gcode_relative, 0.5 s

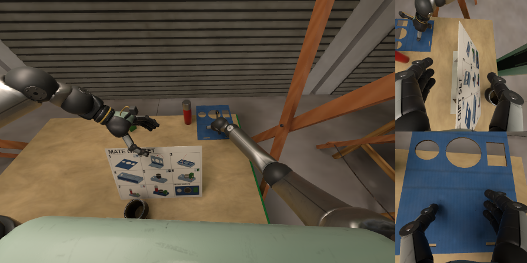R 742 -108 33, 60 -1 -80, 14 -98 11, 89, tips 0 -55 145, 23 52 147, 0 52 147, -23 52 147. L 413 201 341, 2 -61 -79, -100 -2 -1, 106, tips 0 62 145, 23 -61 146, 0 -61 147, -23 -61 147. Base. Head 2 52. Camera 130 4 759, 61 2 -79, 3 -100 0

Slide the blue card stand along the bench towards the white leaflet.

T1 G91 G1 X-25.8 Y-9.7 Z-12.2 A-0.3 B3.7 C0.0 S89.7
T2 G91 G1 X0.0 Y0.0 Z0.0 A0.0 B0.0 C0.0 S106.4
